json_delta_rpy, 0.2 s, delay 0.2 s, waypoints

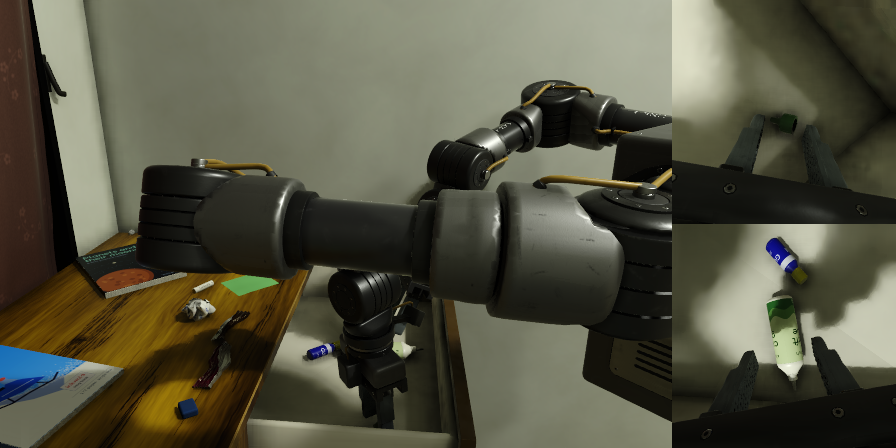R 506 98 79, 21 33 -92, 85 -53 0, 56. L 373 255 28, -4 -9 -100, -97 23 2, 40. Camera -111 691 544, 75 -57 -32, -61 -79 -2

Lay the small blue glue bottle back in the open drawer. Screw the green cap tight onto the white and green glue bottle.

{"right": {"position": {"x": -0.5, "y": 0.9, "z": -0.4}, "rotation": {"roll": 0.1, "pitch": 0.2, "yaw": -0.3}}, "left": {"position": {"x": 7.5, "y": -3.1, "z": 22.0}, "rotation": {"roll": 12.0, "pitch": 11.1, "yaw": 33.5}}}
